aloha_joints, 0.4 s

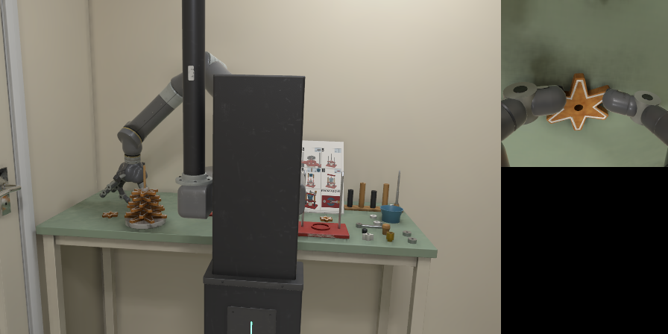R joints -33 60 31 80 -61 50 -1, 498 537 24, 17 9 -98, 30 94 14, 31, tips 0 -28 158, 30 125 157, 0 26 160, -30 125 157. Torso joints 837. Base. Camera -1031 -82 491, 98 10 -19, 11 -99 2
[-0.579, 1.048, 0.538, 1.401, -1.063, 0.865, -0.022, 0.21, 0.000, -0.028, 0.158, 0.030, 0.125, 0.157, 0.000, 0.026, 0.160, -0.030, 0.125, 0.157, 0.837, 0.000, 0.000, 0.000]

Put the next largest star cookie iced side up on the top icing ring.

[-0.578, 1.053, 0.532, 1.406, -1.067, 0.847, -0.008, 0.21, 0.000, -0.029, 0.158, 0.030, 0.124, 0.157, 0.000, 0.026, 0.160, -0.030, 0.125, 0.157, 0.837, 0.000, 0.000, 0.000]
